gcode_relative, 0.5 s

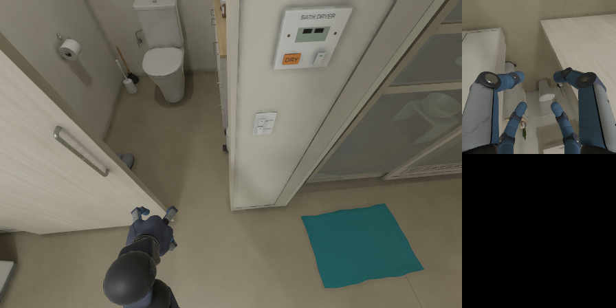R 346 249 944, 45 32 -83, 38 78 50, 70, tips 0 -43 147, 43 0 146, 0 43 146, -43 0 146. Base. Camera 268 16 1506, 53 12 -84, 22 -98 0

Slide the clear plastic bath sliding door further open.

M100 (base) 29.9 -45.1 0.0
